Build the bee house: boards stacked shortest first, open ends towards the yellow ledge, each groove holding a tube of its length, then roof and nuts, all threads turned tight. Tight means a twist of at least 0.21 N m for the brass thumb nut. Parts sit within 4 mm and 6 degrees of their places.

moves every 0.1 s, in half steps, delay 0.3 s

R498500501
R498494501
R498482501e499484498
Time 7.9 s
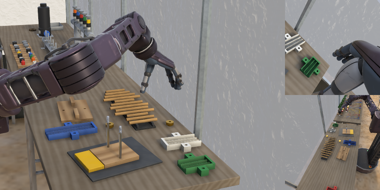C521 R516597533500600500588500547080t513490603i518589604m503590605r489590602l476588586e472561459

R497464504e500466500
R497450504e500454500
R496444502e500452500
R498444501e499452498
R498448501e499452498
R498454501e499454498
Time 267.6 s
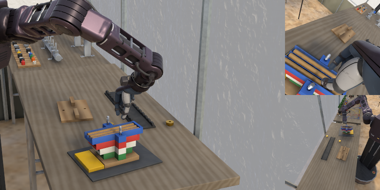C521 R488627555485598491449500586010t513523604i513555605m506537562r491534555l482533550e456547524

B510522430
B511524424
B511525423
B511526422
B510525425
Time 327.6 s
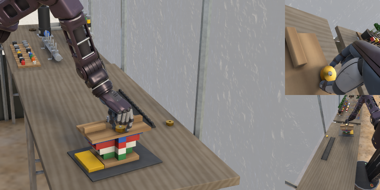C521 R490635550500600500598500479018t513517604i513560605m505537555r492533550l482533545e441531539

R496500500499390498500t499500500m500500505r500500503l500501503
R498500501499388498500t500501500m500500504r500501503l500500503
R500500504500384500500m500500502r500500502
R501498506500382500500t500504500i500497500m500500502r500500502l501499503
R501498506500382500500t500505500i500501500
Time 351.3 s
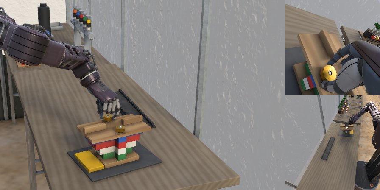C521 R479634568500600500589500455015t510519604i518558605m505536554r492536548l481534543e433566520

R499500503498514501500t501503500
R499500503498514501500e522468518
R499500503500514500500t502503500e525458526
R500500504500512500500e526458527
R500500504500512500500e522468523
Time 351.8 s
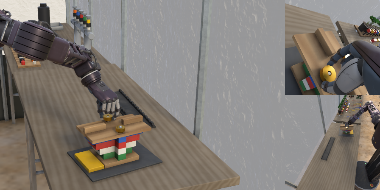C521 R479634568500600500584500445015t510519604i518557605m505536554r492536548l481534543e437561523

R501500506500480500500t502503499i499499500e512440525
R503500505499432498500
R502500504499392498500t502504499
R498498501500378500500t503505499
R497498499501374502500t502506499
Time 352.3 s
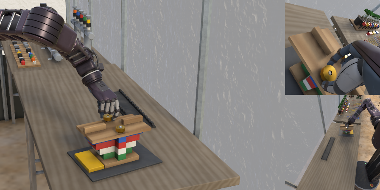C521 R479634568500600500585500447015t510519604i518557605m505536554r492536548l481534543e441548530

R497498499500376500500t500506499
R499500498500374500500
R498500496497374499500t497506499
R500500496497374499500t496506499
R502500499500376500500t495506498e505564478
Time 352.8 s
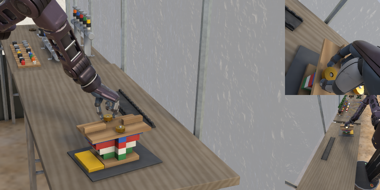C521 R479634569500600501590499543014t515520604i518557605m505536554r492536548l481534543e433537527

R503500501500374500500t494505498
R504500503500374500500t496504499i500501500m500500502r500499502l501500501
R504500503500376500500t500516496i497486496m500500507r500498507l501499506
R502500504500376500500t504530488i500471487m500500504r500499504l501499504
R502500504500432500500t506539479i503463478m500501500r500501500l500500501
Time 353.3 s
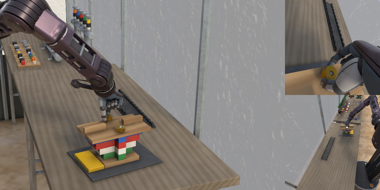C521 R478634568500600500508500600012t513522603i518558605m505536554r492536548l482534543e434550523

R503500505502520499500t504538479m500500497r500500498
R503500507501588497500t501538479i507462477r500500498l500500498e473428489
R503500505499616498500t499537480i506463479m500500497r500500498l500501498e464418488
R505500506499622498500t499535482i506465481
R506500504500624500500t498531485i505469484m500500498r500501498l500501498
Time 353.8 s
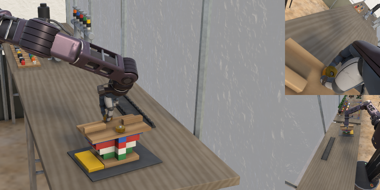C521 R478635568499600500463500593008t518525603i514556604m505537557r492535551l482534546e437556524

R508500503501624497500t497526489i504473488m500501498r500501498
R509500500501622497500t496523491i503477491l500501499
R509500500499622498500t496520493i503480493
R508500498499622498500t496519494i503482494
R508500498499624498500t496517494i501484495e535492532
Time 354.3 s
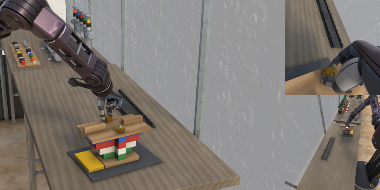C521 R478634569499600500558500581009t515524604i514556604m505537553r492536548l482535543e431539525

R506500495499624498500t499516495i500488496e536518521
R504500494499622498500t501508498i500494498e537546509
R501500493497622499500t502500500i501500500e537572498
R499500494498566501500t501498500i500503500
R497502495498478501500t501498500i500504500e494480507
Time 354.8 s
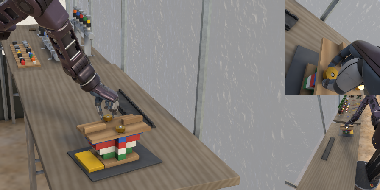C521 R479634569500600501600500494011t511522604i515555605m505538553r492536547l481535543e439539532

R497500499499410498500
R496498500499384498500i501500500
R496498500500380500500t498502499i500498500
R497500499498380501500
R497500499498378501500
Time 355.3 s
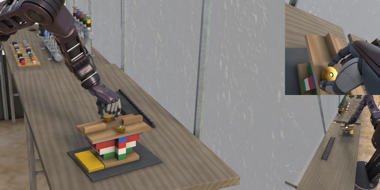C521 R479635569501600501600499490018t514517605i516558605m505538553r492536547l481535543e438537532

R497500499498378501500t498502500
R496500497500378500500
R497500499500378500500t499502500e502570472
R496500502500382500500
R497500504500380500500i500499500m500499502r500499502l500499502
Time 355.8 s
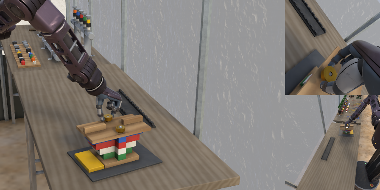C521 R479634568500600500561500579016t512518604i516557605m505538553r492536547l481535543e431542524

R495500503500380500500t502517496i499485496m500499508r500498507l501498506
R496500502498382501500t505533487i502471487m500499506r500499504l501498504
R496500500499438503500t506541479i504463478m500500501r500501500l501500500
R496500502499524503500t505539480r500500498
R496498502498590501500t504539479i507462477m500500497r500500498
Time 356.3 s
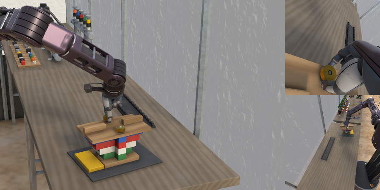C521 R479635568501600501465500594012t512521604i514557605m505536558r492534552l482534547e438561524

R496498502500616500500i506463478m500500497r500500498l500500498
R499498503500620500500t508537481i505465481e460426490
R501498502500620500500t510532485i504469485m500500498r500500498
R502498504500620500500t510528489i503473488m500501498r500501498l500501499
R503498501500620500500t509525491i502477491
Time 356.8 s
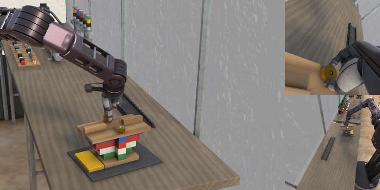C521 R478635568500600500502500600010t506523603i515556604m505537555r492535549l482534544e433548523

R502498504499620498500t508522493i502479493l500501499
R504498503499620498500t507520494i503481494r499501499
R504498503499620498500t505517495i503484495
R501500502499618498500t504513497i502488497
R501500502499620498500t502507499i500495499e538542511
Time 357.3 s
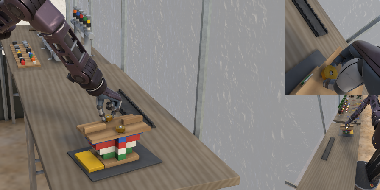C521 R479635568499600500586500551012t510522604i512556605m505538553r492536547l482535543e434535530

R501500502500618500500t500501500i499500500r501500500
R499500503500590500500t500498500i499502500
R498500501500548500500t500497500i499504500
Ri500503500
R499498503500502500500
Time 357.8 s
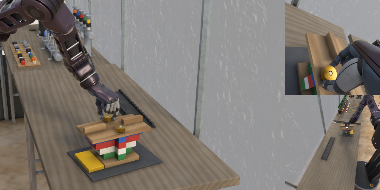C521 R479635568500600500590500456015t509520604i513557605m505538553r492536547l482535543e443545532

Rt501498500i500499500m500499504r499500502l500499503
Rt502499500i500499500m500499506r499499503
Rt502500500m500499507r500498506l500498505
hold
R501500502499468498500t501501500i500501500m500500502r500499504l501499503e494468507
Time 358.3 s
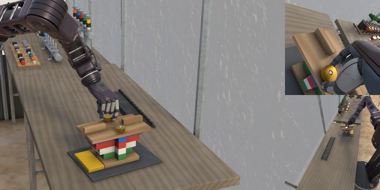C521 R479635568500600500583500445019t510517604i513560605m505537555r492536548l482535544e443547532

R501500502499424498500m500500502
R499498503499392498500r500500502l500500501
R496498502500382500500l500500501
R496498502500380500500
R498498501500380500500t500501500
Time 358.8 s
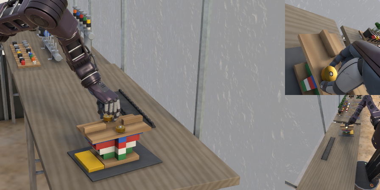C521 R479635568501600500596499473018t512517604i513561605m505536561r492534554l482533549e440539533

R498500501498380501500
R497500499498380501500
R498500501498380501500
R499500503500380500500
R497500504501382502500e522578490
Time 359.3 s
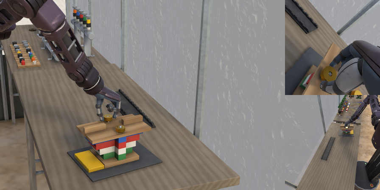C521 R479635568500600500574500567018t512518604i513561605m505536562r492534555l482533550e431539525

R497500504501382502500t500502500i500498500m500501501
R497500504499382503500t500505500i500495500
R496500502498384501500
R496500502498446501500t501507499i501493499
R496498502501530502500t502523492i504477492m500500498r500500498l500500499
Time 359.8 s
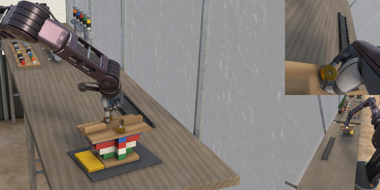C521 R479635568501600500483500599017t513519604i513560605m505536562r492534555l482533550e436558523

R495498503501594502500t504536483i507465482m500500497l501500498
R496498502500618500500t504535483i505466482r500500497
R496496502500622500500t507535483m500500497l501501498
R499496503500622500500t507533485i505469485r500500498l500500498
R499498503501622502500t507529488i504473488m500500497r500500498l500500498
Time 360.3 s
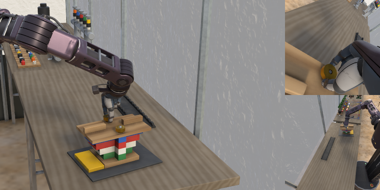C521 R479635568500600500483500599011t511523604i514556605m505537560r492534553l482533548e435553523

R499496503500622500500t506523492i502479492r500500498l500500498
R500496504500622500500t505517495i502484495m500500497r500500498e522446543
R500496504500620500500t504513496i502489497r500500498l500501498
R500498504502620499500t503509498i501493499m500500498r500500498e542486542
R502498504499618498500t503508498i500495499m500500498
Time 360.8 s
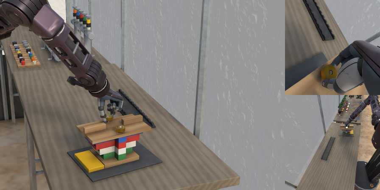C521 R479635568500600500575500566012t512522604i512556605m506537556r492534550l482533545e433537528

R502498504499620498500t501504499i500497499m500500499r500501500
R500498504500616500500t500501500i500501500m500500501r500500501l500499501e536560505
R499498503500556500500t500499500i500503500
R500500504500470500500t501497500i500504500
R500498504500406500500
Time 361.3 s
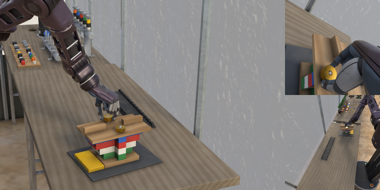C521 R479635568501600500596499472014t511520605i512556605m506537554r492534548l482534544e442541534

R497498504500384500500i500501500e464454488
R496498502500380500500i500499500
R498500501500380500500
R497500499500380500500
R497500499498380501500m500500503r500500502l500500501
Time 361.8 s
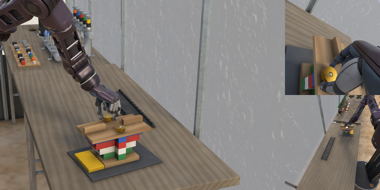C521 R479635568501600500599499513020t512516605i512560605m506537555r492534549l482533545e437535532

R496500502498378501500t501501500i500501500m500500505
R497500504498380501500m500500505r499501504l500500503
R497500504501380502500m500499503r500500503
R497500504501382502500t500503500i500498500m500500503r500500504l500500504
R497500504501382502500t500506500i500496500
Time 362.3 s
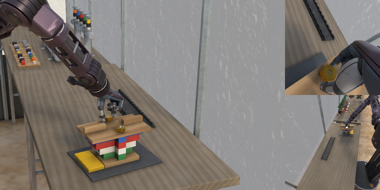C521 R479635568501600500542500591019t512517605i512560605m506537559r492534551l482533546e431546522

R496500502498384501500i500496500
R496500500498444501500t501507499i501493499
R496498502499530503500t502522492i504478492m500500498r500500498l501500498
R495498503501596502500t504536483i507465482m500500497e465428481
R496498502500618500500t505537481i506465480r500500497
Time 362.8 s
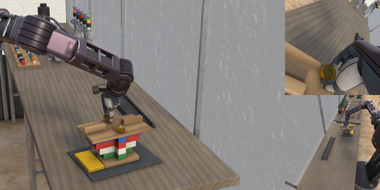C521 R479635568501600501448500586014t513521605i512559605m506537562r492534555l482533550e439564525

R496496502500622500500t507539479i506463479m500500497l501500498
R498496501500622500500t508537481i506465481r500500498
R499496503500622500500t508534484i505468484m500500497r500500498l500500498
R499496503500622500500t507529488i504472488r500500498l500500498
R500496504502620499500t506524491i503477491m500500497r500500498
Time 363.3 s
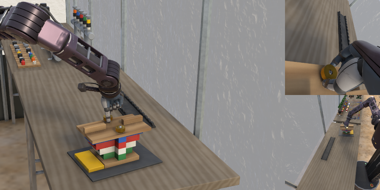C521 R479635568500600500523500597011t510523604i514556605m506537558r492534552l483533547e431546522

R500496504502620499500t506518494i502483495r500500498l500500498
R500498504500620500500t506514496i501488497m500500498r499500498e544484548
R500498504500618500500t505511497i501491498
R500498504500620500500t501505499i500496499r500501500e542530524
R500498504500616500500t499500500i500501500m500500501r501500501l500500501
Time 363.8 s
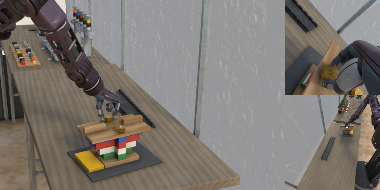C521 R479635568500600501595500531012t511522604i514556605m506537555r492534549l482533544e437534532

R500498504500556500500t499499500i500503500
R500498504500470500500t500498500i500504500e491484500
R500498504500406500500t501498500
R497498504500384500500i500499500
R496500502500380500500
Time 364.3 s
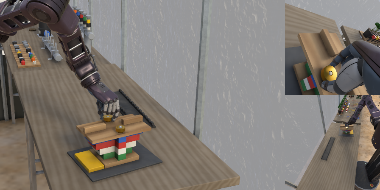C521 R479635568500600500591500459016t510518605i513558605m506537555r493534550l482533545e443539535

R498500501500380500500
R498500501500380500500t500501499
R498500501498380501500t501499500i500501500m500500503r500500502l500500501
R496500500498380501500t501500500m500500504r499500503
R496500502498380501500l500500501
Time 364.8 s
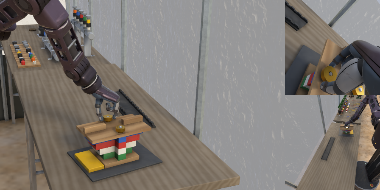C521 R479635568500600500586499550018t511517605i513558605m506537555r493534550l482533545e433537527

R497500504501380502500l500500501e521584488
R497500504501380502500t501503500i500498500m500500504r500500503l500500504
R497498504501380502500t501505500i500496500
R496498502498382501500t501505500i500499500
R498500501498412501500i500497499
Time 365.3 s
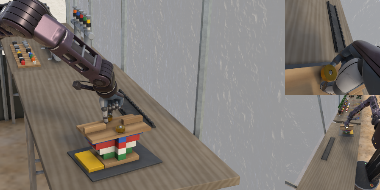C521 R479635568501600500503500600018t512517604i513559605m506537559r492534553l482533546e434554522

R498500501498456501500t501519494i502480493m500500499r500501499l500500499
Rt503533486i506466484m500500497r500500497l501500498
Rt504539479i508461477
Rm500500497r500500498l501500498
Rt504538480i508462478m500500497r500500498l500500498
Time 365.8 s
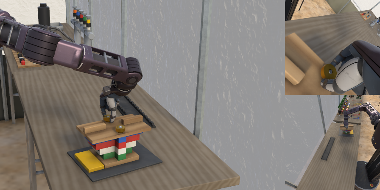C521 R479635568500600500438500579012t513523604i512558605m506537562r492534554l482533549e440568525

R496498502500502500500t504535483i507464482r500500498
R496498502500534500500t503531485i506467484m500500497r500500498l500500498
R496498502500578500500t502526489i505472488r500500498
R496498502500610500500t502521492i504478492m500500497r500500498l500501498
R498498501500620500500t502517495i502483495r500501498e456416481
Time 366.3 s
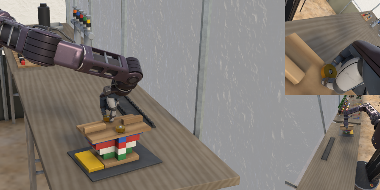C521 R479635568500600500440500580011t513523604i513557605m506537557r492534551l482533546e439566525

R498498501500622500500t505515496i501485496
R498498501502622499500t507517495i499483494m500501499l500501499
R498498501502622499500t507518495i501483495r499501499
R499498503500620500500l500501499
R500498504500618500500
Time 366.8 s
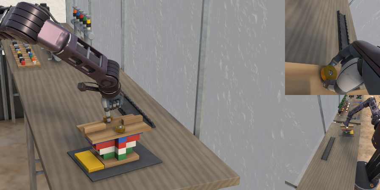C521 R479635568500600500526500597012t510522604i514556605m506537554r492534548l482534544e431546522

R500498504500620500500t504516495i502484495r500501499
R500498504500620500500t504515496i502486496
R500498504500620500500t503512497i501490497e546506542
R502498504500618500500t501505499i501496499
R499498503500614500500t500499500i500501500r500499500e540544519
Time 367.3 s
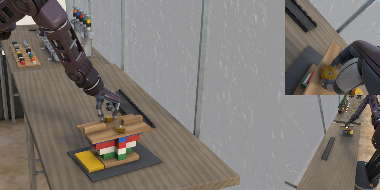C521 R479635568500600501596500529013t512521604i513556605m506538553r491536547l482535543e438534533

R497500504498548501500t500498500i500503500
R500500504500462500500t501497500i500504500
R502498504502400499500e466464485
R499498503502382499500
R496498502500380500500
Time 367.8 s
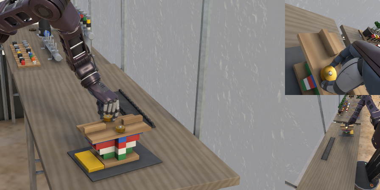C521 R479635568500600500591500459017t511518604i513558605m506538553r492535547l482535543e443538537

R496500502499380498500
R496500500497378499500
R496502500498378501500t500501500m500499504r500500503l500499503
R498500501498380501500m500499506r500499503
R499500503500380500500t501502500m500499506r500499506l501498505
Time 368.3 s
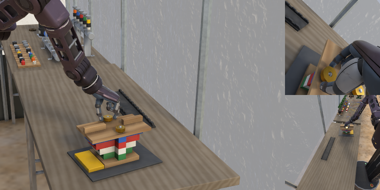C521 R479635568501600501585499552020t512516604i513560605m506538553r492535547l482535543e433537527

R498498505500382500500m499500505
R498498505499382503500t501504500i500497500m499500504r500500505l501499504
R497498504499382503500t500505500i500495500
R496500502499388503500t500505499i500496499
R496500502501452502500t502521493i503480493m500500499r500500499l500500499
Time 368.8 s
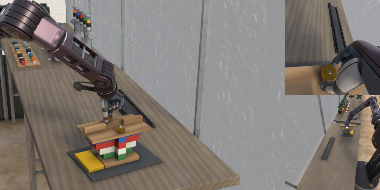C521 R479635568501600500501500600018t512518605i513560605m505536560r492534553l482533548e434555522

R496500502498538501500t504534484i506467483m500500497r500500497l500500498
R496498500498598501500t504540479i507462478e461426478
R496498500500618500500m500500497r500500498l501500498
R496498502502622499500t506539478i507462478m500500497r500500498l501500498
R499498503500624500500t508537481i507464481r500500498
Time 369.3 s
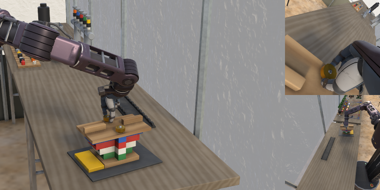C521 R479635568500600500467500594011t513523604i513556604m505536560r492534553l482533549e436558523

R499498503500620500500t508533484i505467484m500500497r500500498l500500498
R502496504500620500500t508528488i504471488r500500498l500500498
R503496505502620499500t507524491i503475491m500500498r500500498
R503498505502618499500t506521493i502479493m500500498r500500498l500501498e549454567
R501498506500618500500t507519494i497483494r500501498
